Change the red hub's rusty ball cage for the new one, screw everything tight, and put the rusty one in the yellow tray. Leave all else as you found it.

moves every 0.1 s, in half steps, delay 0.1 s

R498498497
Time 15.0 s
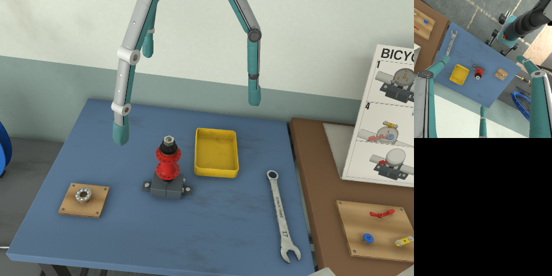C545 R497554324500600500400500502175t500404700i583548700m417548700e569484273

R499498498
R502496499
R510494500502502499500
R520492500503504498500
R531490501506508498500e518506471
R542488503506510498500e522506463
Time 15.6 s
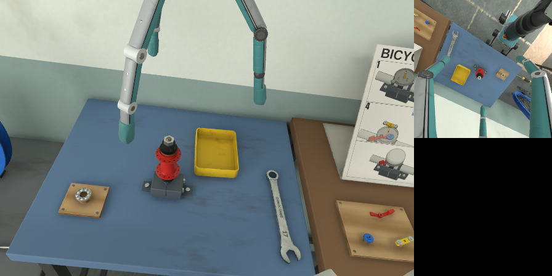C545 R499553324500600501400500504175t500404700i583548700m417548700e570485272

R552486503506510498500e524508456
R561484501506512498500e528512451
R570484499506514498500e530516444
R579484497508514497500e534520439
R584484494508516497500e536526435
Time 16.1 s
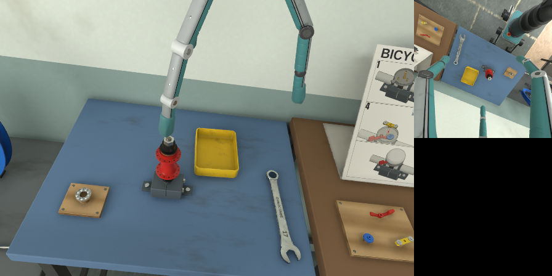C545 R511550325501600505401501512175t500404700i583548700m417548700e575486263

R590486489509516498500e539532432
R593490486507518500500e539538429
R596494484506516501500e542546430
R597500478504516502500e540552431
R596506477505516504500e542560433
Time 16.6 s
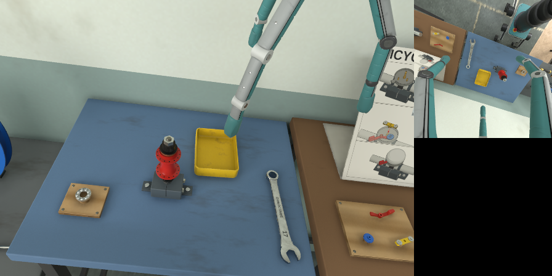C545 R531549324502600510403500524175t500404700i583548700m417548700e582492249

R590514473504514505500e542568437
R585520472502512506500e540576444
R579528475500510507500e537580454
R571534478500508507500e536586462
R561540481500504507500e535590470
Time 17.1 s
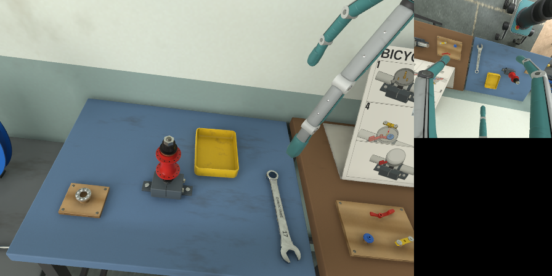C545 R549553319498599512406494532175t500404700i583548700m417548700e590505236

R551544484499500508500e532592483
R540548489497496510500e528590494
R529550495496494508500e526592505
R520552500496492505500e522588516
R509550505496490505500e518584527
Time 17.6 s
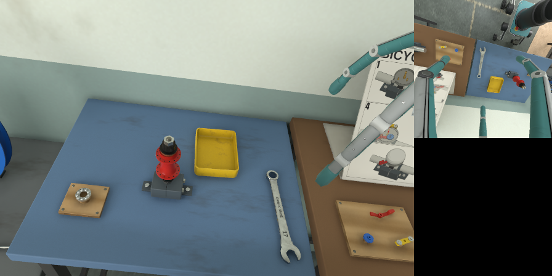C545 R559563316491599511406487532175t500404700i583548700m417548700e596523232

R501548512495486504500e514574532
R493544518495484504500e511564537
R489540521496482501500e507552542
R483534523496482498500e504542548
R481528525496480495500
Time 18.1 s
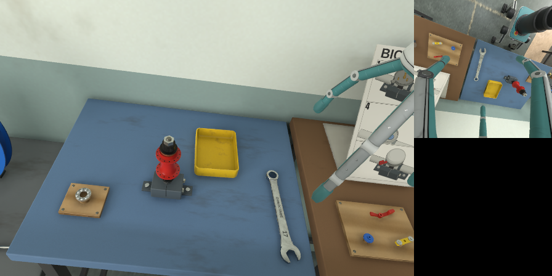C545 R559573319487599507404485522175t500404700i583548700m417548700e599539240

R477524526496480495500
R477518526498480494500e499522548
R477514526497482492500
R478508524498482491500
R479506521498484491500e494508548
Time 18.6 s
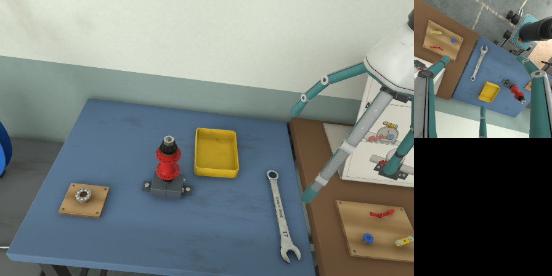C545 R556578325490599503401490509175t500404700i583548700m417548700e599546252

R480502520498486491500e496486531
R483500518498486491500e497478525
R484498515498488491500e496482524
R487498513498490491500e497490520
R489496511500492493500
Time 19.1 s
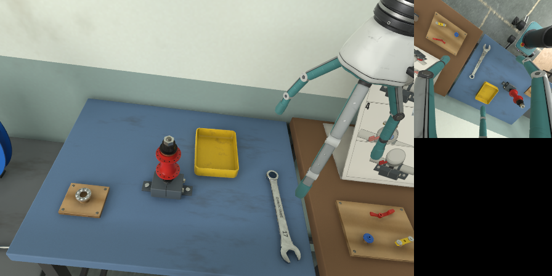C545 R553579328495600500400495499175t500404700i583548700m417548700e598545261

R490494507500494493500
R492496503501494494500
hold
R496498501
R497496500500500500500
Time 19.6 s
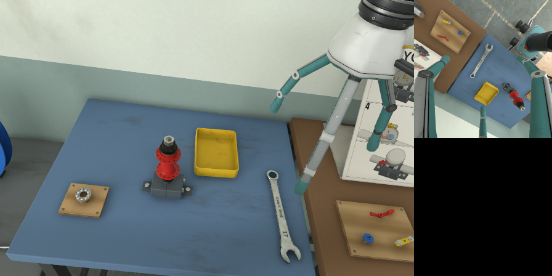C545 R552579330500600500400500494175t500404700i583548700m417548700e597545265

hold
hold
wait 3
R496496495
hold
hold
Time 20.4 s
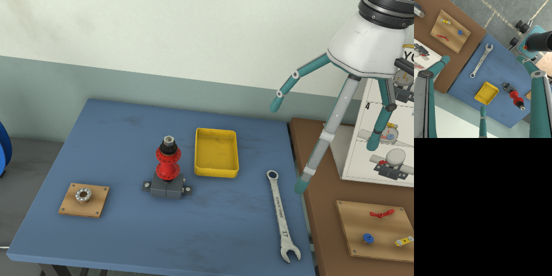C545 R552578331500600500400500494175t500404700i583548700m417548700e597545265

R496496498
R496496498
hold
hold
R498510497t500503500i498499500m502499500
R498526497t500508500i493496500m507496500
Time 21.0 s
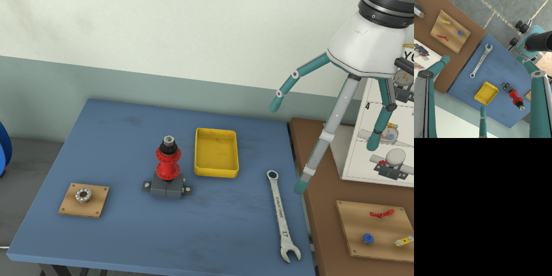C545 R552578330500600500400500495175t500404700i583548700m417548700e597544265

R498558497t500512500i490494500m510494500
R499586498t500511500i490494500m510494500
R497614500t500511500i491495500m510495500
R498630497t500511500i490495500m510495500
R498638497t500511500i491495500m509495500
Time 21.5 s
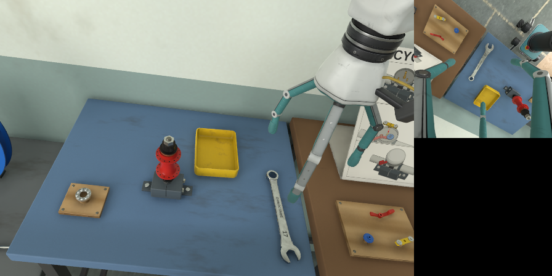C545 R552591330500600500400500495149t500419700i570540700m430540700e598547261

R498640497t500511500i491494500m509494500
R499634498t500511500i491494500m509494500
R499622498t500511500i490494500m510494500
R498594497t500511500i490495500m510495500
R498562497t500511500i490495500m510494500
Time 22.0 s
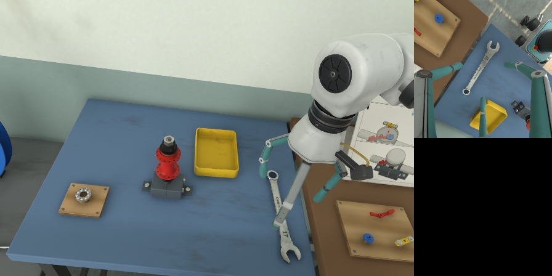C545 R552617330500600499400500494117t500436700i557532700m444532700e599550256

R496532498t500511500i490494500m510494500
Rt500512500i490494500m510494500
R497502500t500512500i490494500m510494500
Rt500512500i490494500m510494500
Rt500512500i489494500m511494500
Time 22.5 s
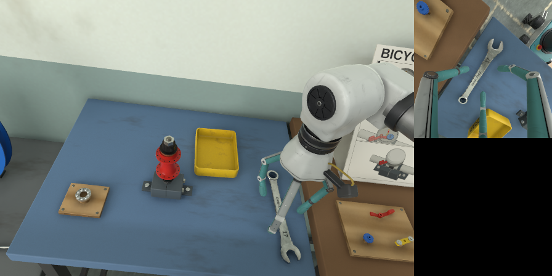C545 R551628330500600500400500494077t500457700i540523700m461523700e599551255

Rt500505500i490494500m510495500
Rt500505500i495497500m505497500
Rt500504499i497498499m503498499
Rt500511498i491495497m510494497
Rt500501500i499499500m501499500
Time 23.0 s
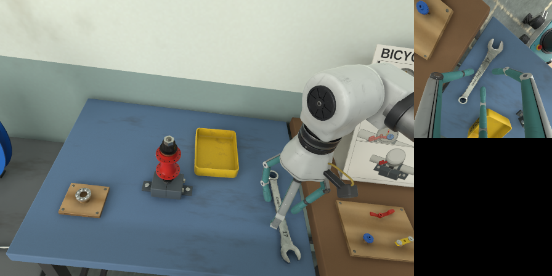C545 R551628330500600500400500494051t500469700i528516700m473516700e599551255

hold
hold
R498500497
R496504498
R496506498
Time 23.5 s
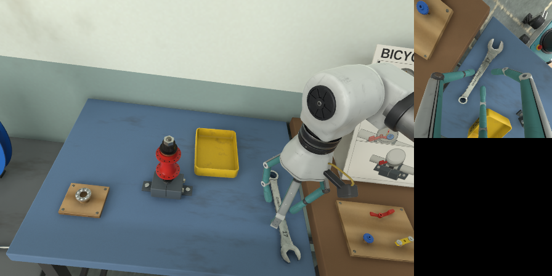C545 R551628330500600500400500495047t500470700i526515700m474515700e599551255

R496508498502502499500
R497510500
R496510498
R497512500
R497512500
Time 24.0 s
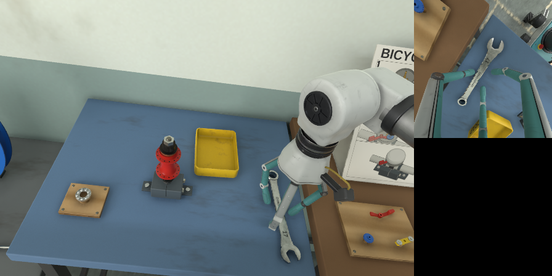C545 R551630330500600500400500495048t500470700i526515700m474515700e599551255

R499510498
R499508498
hold
R499502498
R498502497
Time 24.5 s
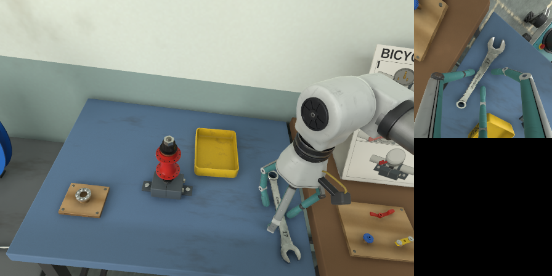C545 R551633330500600500400500495048t500470700i526515699m474515700e599552256

R498504497i500501500
R499498498
Rm500501500
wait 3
Ri501501501
Rt500505500i496498500m504498500
R496498498
R496498498500500500500t500505500i496497500m504498500
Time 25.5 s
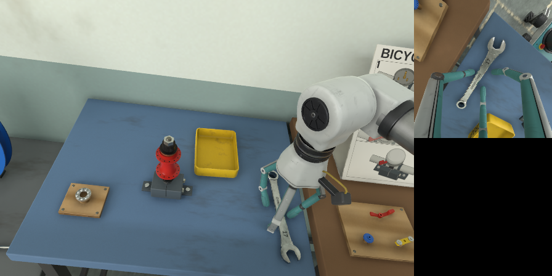C545 R551633330500600500400500495047t500471700i526515699m474515699e599552255

Rt500505500i496497500m504498500
Rt500501500i496498500m504498500
Ri496498500m504497500
Rt500498500i496498500m504497500
Ri496498500m504498500
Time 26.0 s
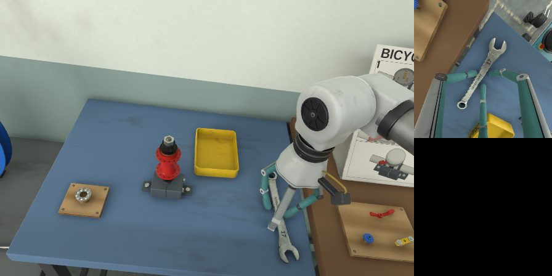C545 R551633330500600500400500495033t500476700i520511699m481511699e599552256

Ri496498500m504498500
Ri496498500m504498500
Ri496498500m504498500
Ri496498500m504498500
Ri496498500m504498500
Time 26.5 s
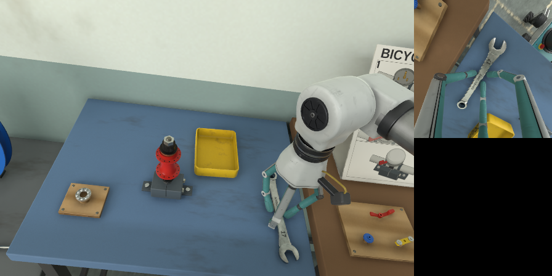C545 R551633330500600500400500495025t500475700i514508699m487508699e599552256

Ri496498500m504497500
Ri496498500m504497500
Ri496497500m504497500
Ri496497500m504497500
Ri496497500m504497500
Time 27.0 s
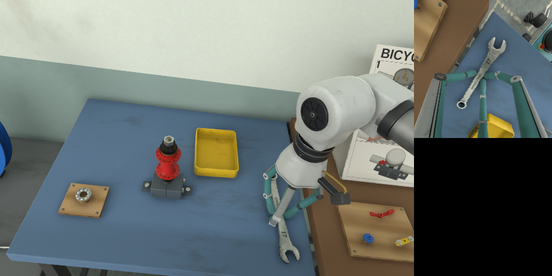C545 R551633330500600500400500495016t500475700i508505699m493504699e599552256

Ri496497500m504497500
R499498498t500506498i494496497m506496497
Rt500519494i479488489m521488489
Rt500530489i466481479m534481479
Rt500531488i464480477m536479477
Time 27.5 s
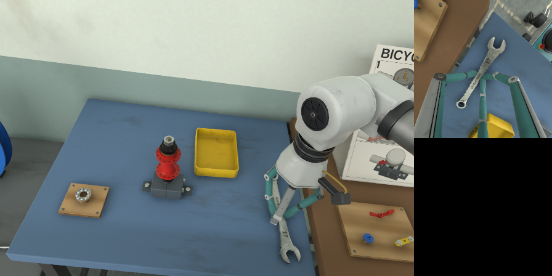C545 R551633330500600500400500495008t500478698i504502698m496502699e599552256

Rt500524491i467481480m534481479
Rt500525491i466480479m535480479
Rt500526491i465480478m536480478
Rt500527490i464479477m537479477
Ri463479477m537479476
hold
R496494498
R496484498
R496468498
R497448500
R490426503
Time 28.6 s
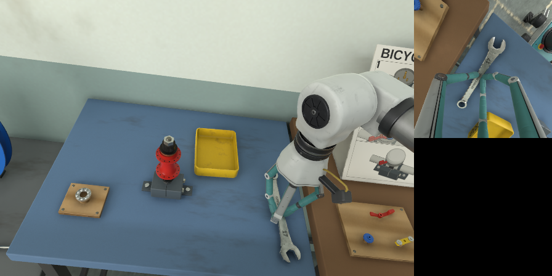C545 R551631330500600500400500495005t500482697i504502698m497502698e599552256

R479410509500498500500
R455406520500496500500
R433410531500492500500
R418418541500490500500
R410420544500488500500
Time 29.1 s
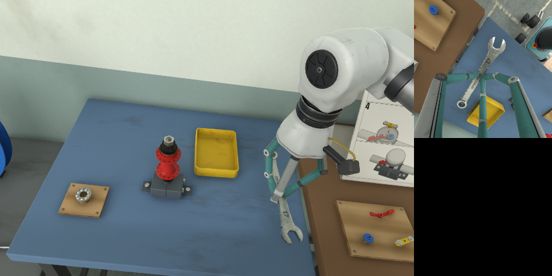C545 R546615333500600500400500493005t500482697i504502698m497502698e597552262

R407422544499488498500
R407422544499486498500e456496610
R407422544500486500500e454476601
R407424544500486500500e452454592
R406428545500486500500e449436587
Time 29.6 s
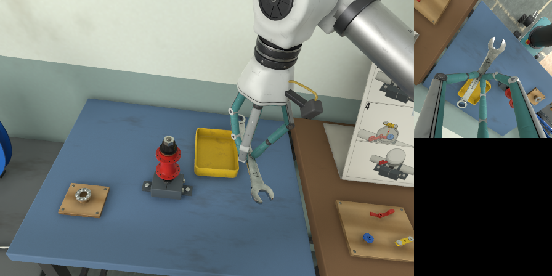C545 R527599343500600500401500484005t500482697i504502698m497502698e589552285

R403436547500486500500e444432584
R397450549500486500500e440428576
R393464552501488502500e430446579
R389478553503488500500e424462579
R388490554501488502500
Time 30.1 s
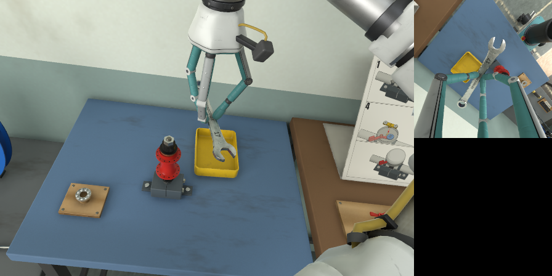C545 R510588352500600499403500476005t500482697i504502698m497502698e576538304

R389496555500488500500
R395498551500488500500
R411508541
R432520530503494500500
R458526517
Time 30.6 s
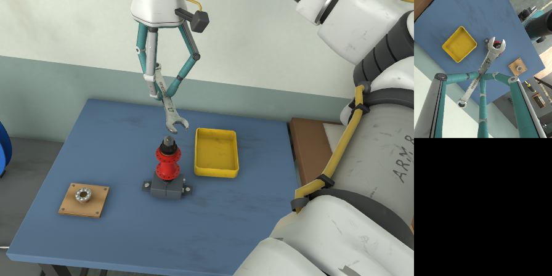C545 R486587365500600499406500467005t500482697i504502698m497502698e558535320

R479524509
R491514502
hold
hold
hold
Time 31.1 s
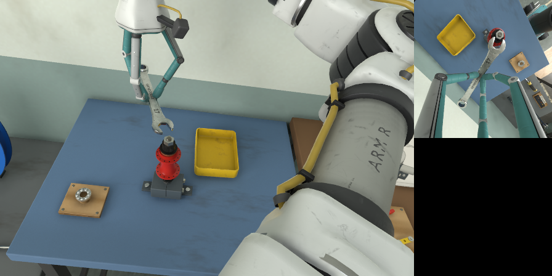C545 R480591367500600500406500466005t500482697i504502698m497502698e555537323

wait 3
R498498497
R496500495
R495504494500500497500
R495504494
R494506495
R495506496500500497500
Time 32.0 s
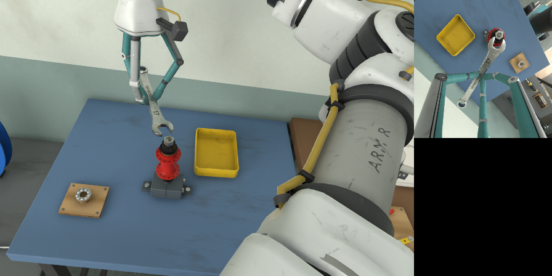C545 R480592367501600500406501466005t500482697i504502698m497502698e555538323

R498508497
R496506495
R495504494500496500500
R493502490500492500500
R489500489500490500500
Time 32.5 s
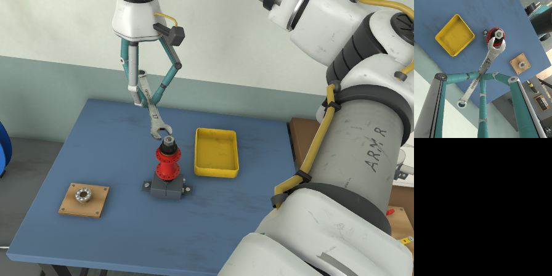C545 R480594366502600500406502465005t500482697i504502698m497502698e554538323

R487498487500488500500
R487496487500486500500
R487496487500486500500
R487496487500486500500
R487496487500486500500
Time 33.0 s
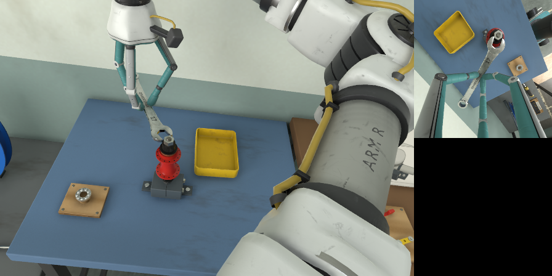C545 R478595365502600500409501458005t500482697i504502698m497502698e554539323

R487496487500484500500
R487496487500484500500
R487498487500484500500
R487498487500484500500
R487498487500484500500
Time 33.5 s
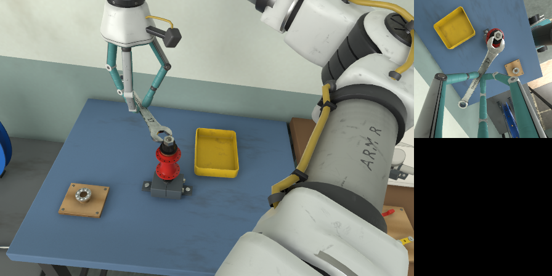C545 R476595362501600500415501447005t500482697i504502698m497502698e553539324

R489496486500484500500
R491496485500484500500
R493496485500486500500
R496496485500488500500
R502498486500492500500
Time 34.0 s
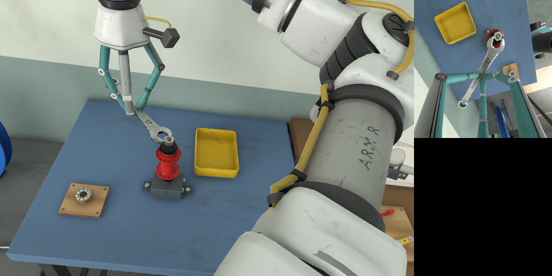C545 R474595360501600500422501437005t500482697i504502698m497502698e553539324

R506498488
R510498490
R510496490
R508496491
R507496492
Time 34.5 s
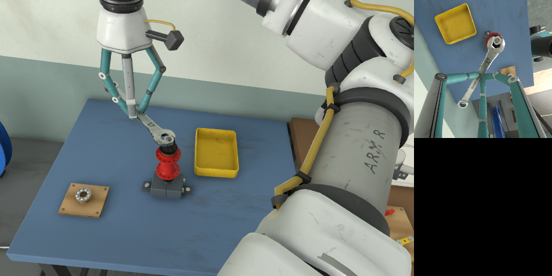C545 R476595358501600501424501434005t500482697i504502698m497502698e555539323

hold
hold
hold
R496496495502496499500
R494496492502492499500
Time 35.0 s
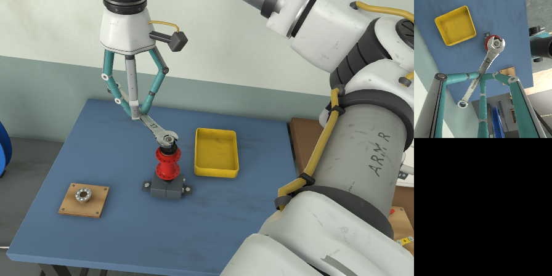C545 R477595357501600500424501435005t500482697i504502698m497502698e556539322

R491496489502488499500
R490496487500484500500
R491498485500480500500
R488498481500478500500
R484496477500474500500
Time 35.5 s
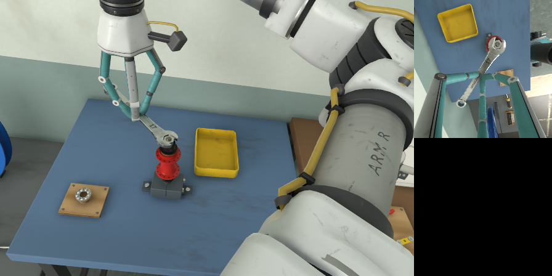C545 R476595356501600501431502427005t500481697i503501698m496500698e555539322

R482496473498470501500
R481496469497466500500
R482496466497464500500
R482496463497460500500e503500498
R483496462498458501500e506500495
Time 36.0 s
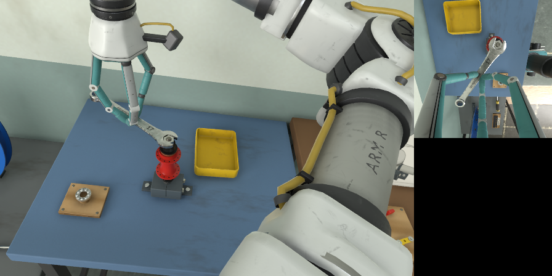C545 R474595352502600502448502414005t500480697i503501698m496500698e555539323

R488498461498456501500
R489498463498458501500
R493498465498458501500
R496498468498462501500
R498498474500468500500
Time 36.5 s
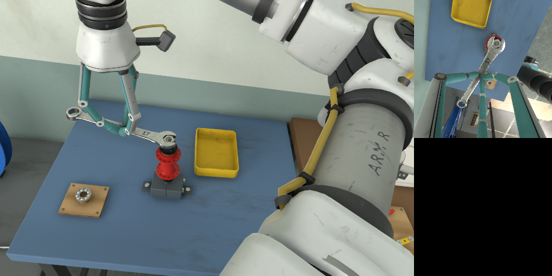C545 R472595346501600502473502404005t500481697i503501698m497501698e555539322

R497498480500476500500
R497496487
hold
R498496497500498500500
hold
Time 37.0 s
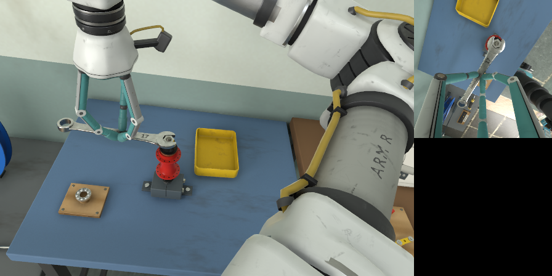C545 R472595342500600502489502401005t500481697i503501698m497501698e556540322

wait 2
R492498496
R486498495
R478498494
R474496492
R467492493
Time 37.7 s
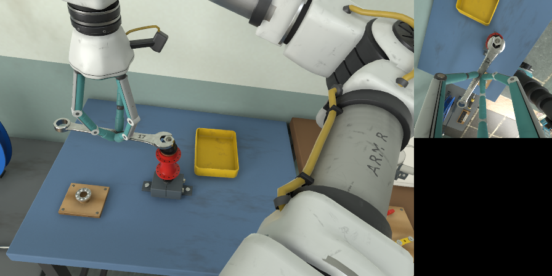C545 R470595342500600502490502401005t500481697i503501698m497501698e555540323

R465482491
R475462491e485460504
R499444488500504500500e510444487
R546450487500512500500e546454465
R589468484500524500500
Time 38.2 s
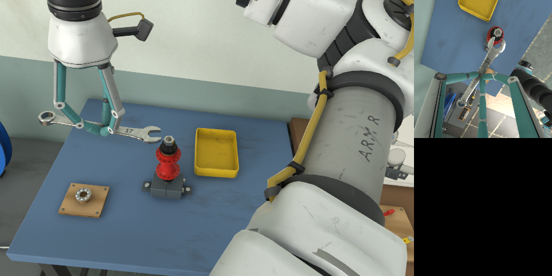C545 R466589341500600502489502401005t500481697i503501698m497501698e551535325

R619488484500538500500
R629496484498550501500
R631496483498556501500
R631498483499558498500
R629496484499560498500
